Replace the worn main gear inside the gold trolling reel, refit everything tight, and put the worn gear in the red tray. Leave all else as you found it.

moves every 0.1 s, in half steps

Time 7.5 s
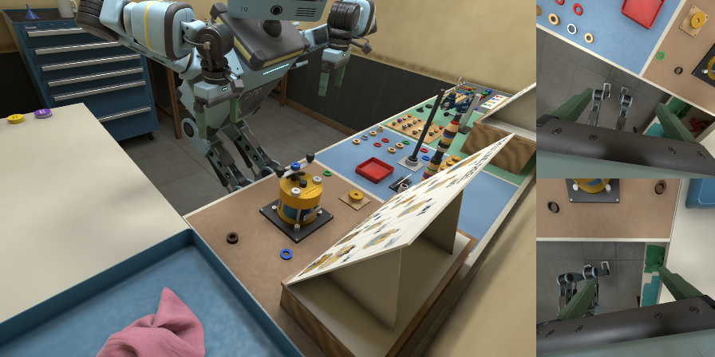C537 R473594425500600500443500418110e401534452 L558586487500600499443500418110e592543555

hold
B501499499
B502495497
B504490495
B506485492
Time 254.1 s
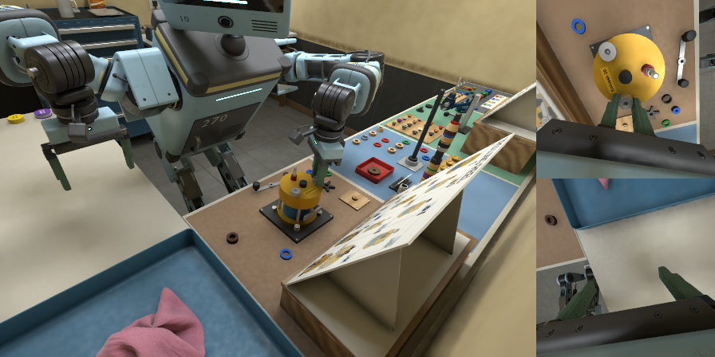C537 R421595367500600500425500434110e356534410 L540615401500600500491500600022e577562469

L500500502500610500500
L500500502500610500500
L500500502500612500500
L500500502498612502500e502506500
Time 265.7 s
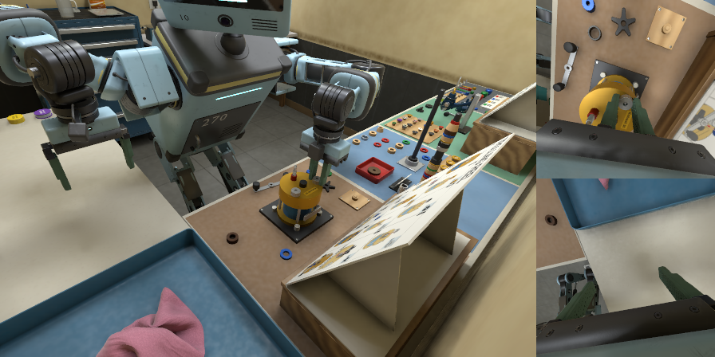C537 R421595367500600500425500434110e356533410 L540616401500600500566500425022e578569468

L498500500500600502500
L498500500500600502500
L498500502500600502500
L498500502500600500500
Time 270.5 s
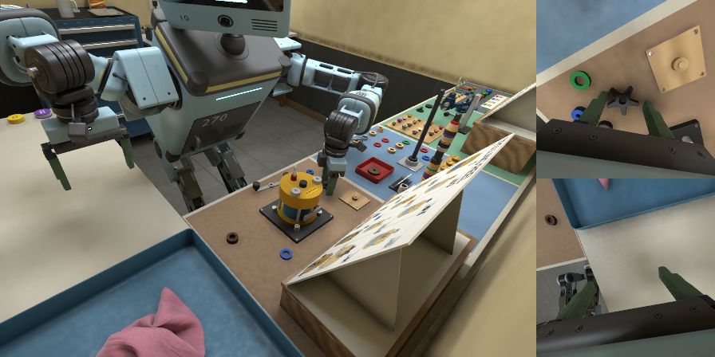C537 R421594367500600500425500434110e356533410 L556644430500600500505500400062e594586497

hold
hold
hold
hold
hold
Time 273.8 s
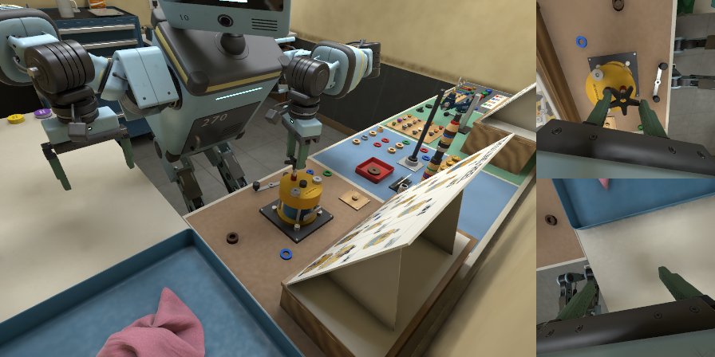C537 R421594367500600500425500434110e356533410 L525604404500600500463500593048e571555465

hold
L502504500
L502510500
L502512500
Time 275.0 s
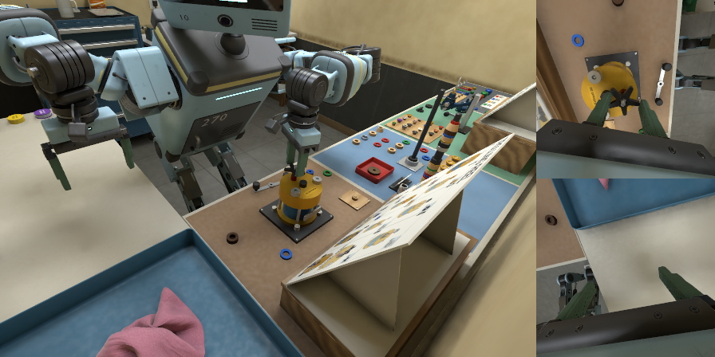C537 R421594367500600500425500434110e356533410 L525610404500600500463500593048e572558465

L500510500
L500510500
L500510500
hold
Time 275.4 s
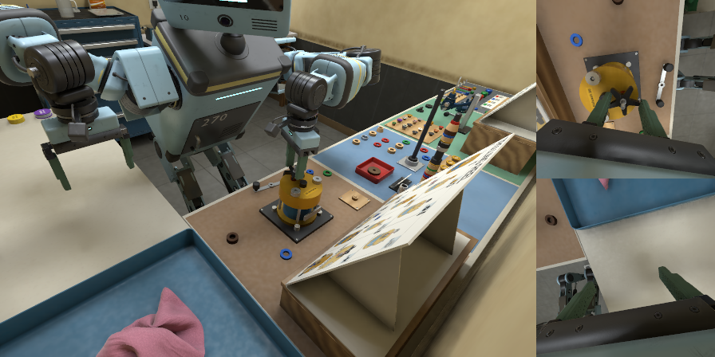C537 R421594367500600500425500434110e356533410 L525611404500600500463500593048e572559465

hold
L502504500500546500500
L504504500500592500500
L504504498500608500500
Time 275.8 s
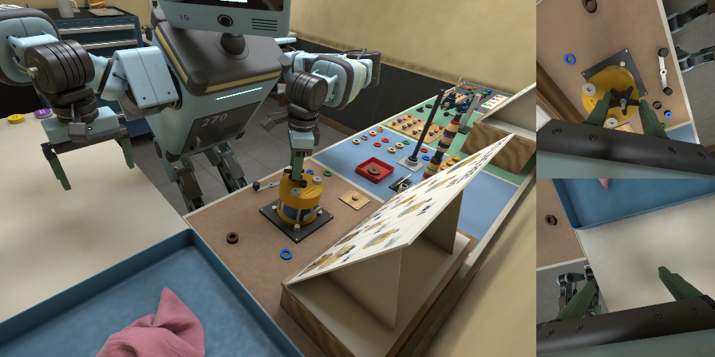C537 R421594367500600500425500434110e356533410 L525611404500600500506500600048e573560465

L504504498500610500500
L504504498500612500500
L502504496500610500500
L502504496500610500500
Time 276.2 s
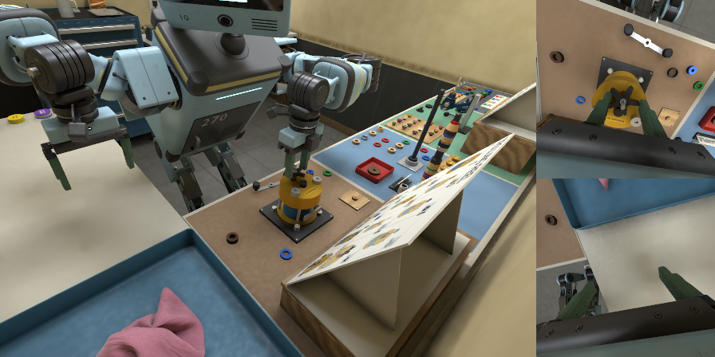C537 R421594367500600500425500434110e356533410 L526611403500600500578500562048e573564464

L500504496500612502500
L500504496500612500500e496508494
L500504496500612500500
L498504496500610502500
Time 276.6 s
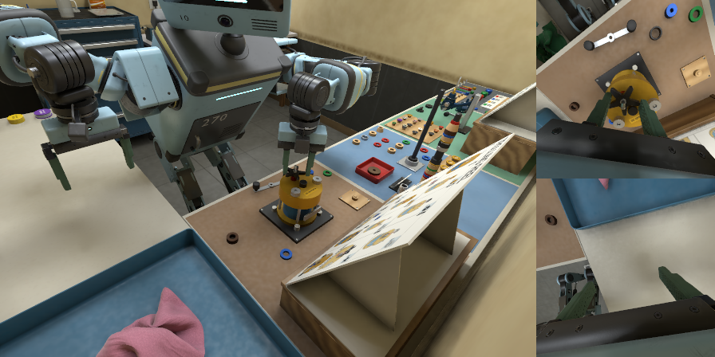C537 R421595367500600500425500434110e356533410 L526611403500600500599500484048e573566463

L498504496500612500500
L496504498500612500500
L496504498502610502500
L496504498502610502500
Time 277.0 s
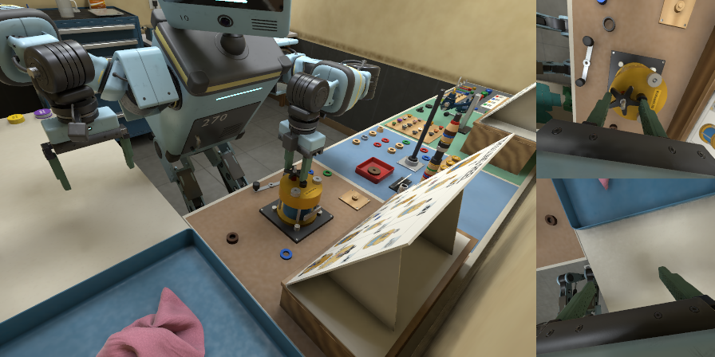C537 R421594367500600500425500434110e356533410 L526612402500600500553500416048e572568462

L496504500500610502500
L496504500500610502500e498502498
L496504502502612500500
L496504502500612500500
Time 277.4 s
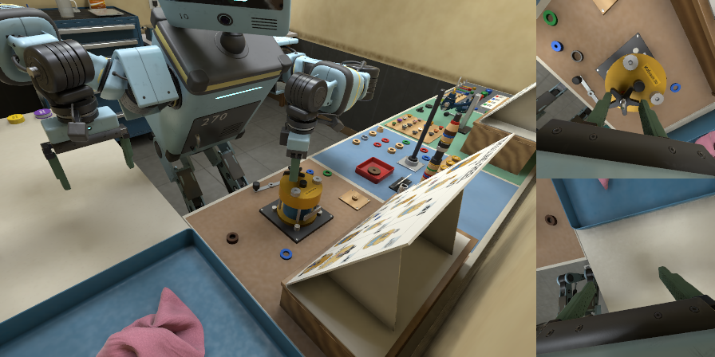C537 R421594367500600500425500434110e356533410 L525612402500600500473500404048e572569462

L496504504500610502500
L498504504502610500500
L498504504502610500500
L500504504500610502500
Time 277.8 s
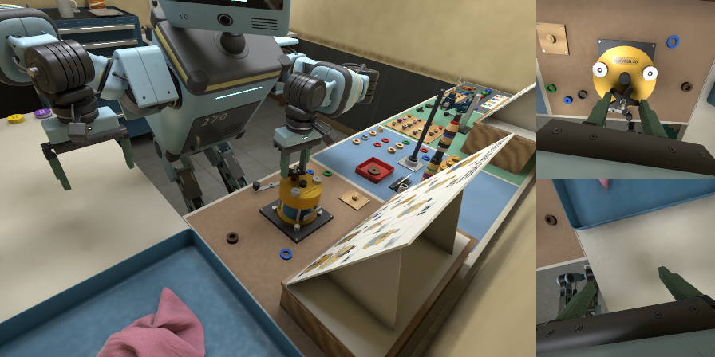C537 R421594367500600500425500434110e356533410 L524612402500600500411500455048e572570462

L500504504500610500500
L502504504502612500500
L502504504502604502500
L502504502500564500500
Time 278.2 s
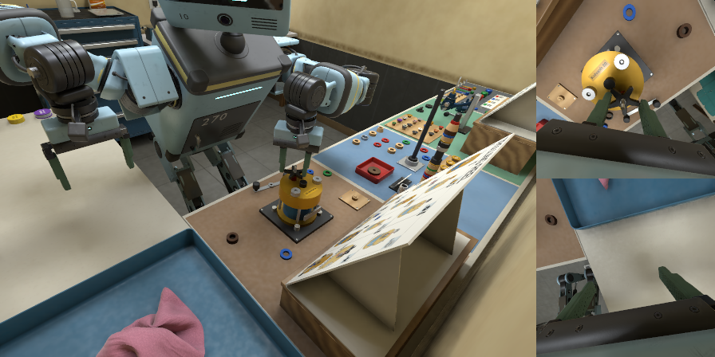C537 R421594367500600500425500434110e356533410 L524612403500600500405500530048e572572462

L502504502500522500500
hold
hold
L500500500
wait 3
L500500500500500500524
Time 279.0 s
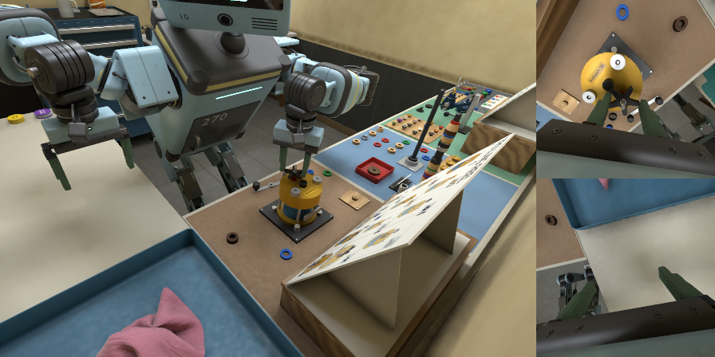C537 R421594367500600500425500434110e356533410 L524612403500600500406500534048e572572462

hold
hold
hold
L500500500500482500500e500482502
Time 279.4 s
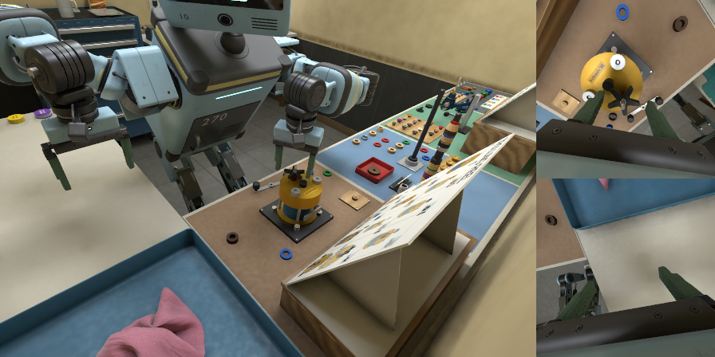C537 R421594367500600500425500434110e356533410 L524612403500600500406500534072e572572462

L500502498500440500500e500474502
L500502496500404500500
L500502496502392500500
L500498494500392500500e498484502
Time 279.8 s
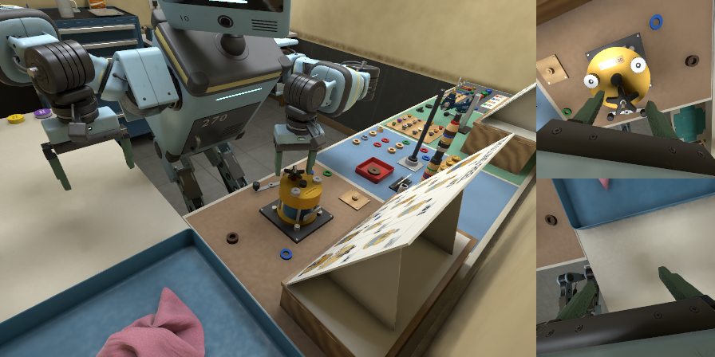C537 R421594367500600500425500434110e356533410 L524612403500600500404500474072e572568462

L502502496500390500500
L502500496500390500500
L504502498500390500500
L504498498500392500500
